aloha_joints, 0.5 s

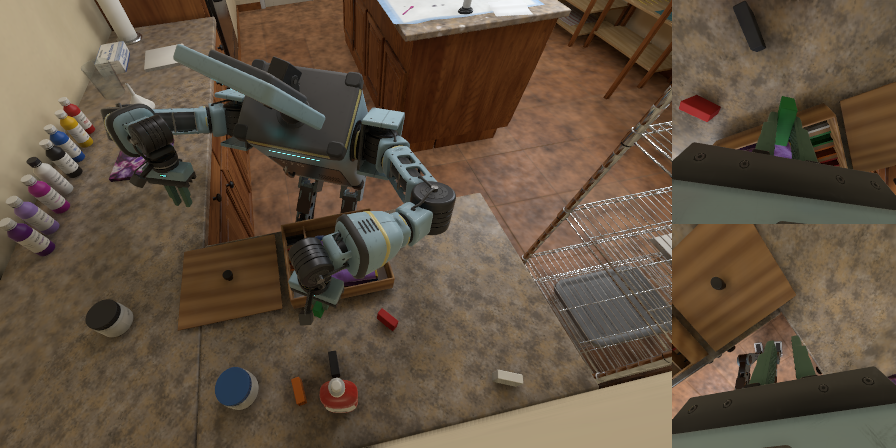R joints 143 49 -79 115 108 -105 60, 441 -221 1093, 16 0 -99, 16 -99 2, 22. L joints 139 37 -95 82 104 -98 41, 575 232 1020, 0 0 -100, -8 -100 0, 19. Torso joints 359. Base. Camera 825 398 1763, -53 -23 -82, -32 95 -5
[2.423, 0.648, -1.653, 1.435, 1.812, -1.713, 0.716, 0.17, 2.502, 0.862, -1.377, 2.006, 1.879, -1.835, 1.039, 0.20, 0.359, 0.000, 0.000, 0.000]

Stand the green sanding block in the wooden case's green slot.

[2.410, 0.635, -1.597, 1.544, 1.816, -1.729, 0.503, 0.14, 2.504, 0.861, -1.376, 2.006, 1.879, -1.836, 1.039, 0.20, 0.359, 0.000, 0.000, -0.001]
